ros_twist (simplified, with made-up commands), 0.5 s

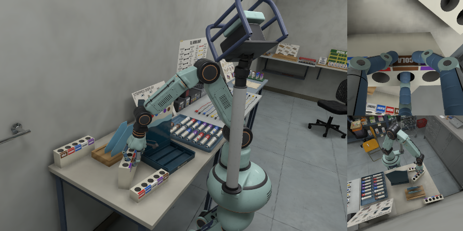R 368 334 122, 12 6 -99, 10 99 7, 26, tips 0 -21 147, 18 10 146, -18 10 146. Base. Camera -245 1163 853, 41 -81 -41, -86 -49 11

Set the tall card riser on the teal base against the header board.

twist: {linear: {x: 0.000, y: 0.000, z: -0.001}, angular: {x: 0.00, y: 0.00, z: 0.00}}
gripper: {position: 0.019}
thumb: {thumb_x: 0.000, thumb_y: 0.000, thumb_z: 0.000}
index: {index_x: 0.000, index_y: 0.000, index_z: 0.000}
middle: {middle_x: 0.018, middle_y: -0.011, middle_z: 0.001}
cmd_vel: {linear: {x: 0.000, y: 0.000}, angular: {z: 0.000}}
